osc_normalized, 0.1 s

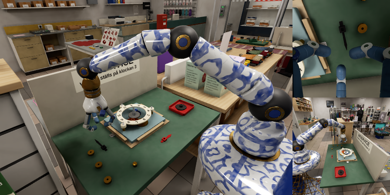R 542 354 110, -1 1 -100, 66 75 1, 34, tips 0 -28 133, 20 12 130, -20 12 130. Base. Camera 11 580 549, 63 -60 -49, -70 -72 -2

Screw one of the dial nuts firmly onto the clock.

[-0.018, 0.117, -0.088, -0.007, -0.003, -0.134, 0.38, 0.000, 0.000, 0.000, 0.000, 0.000, 0.000, 0.000, 0.000, 0.000, 0.000, 0.000, 0.000]
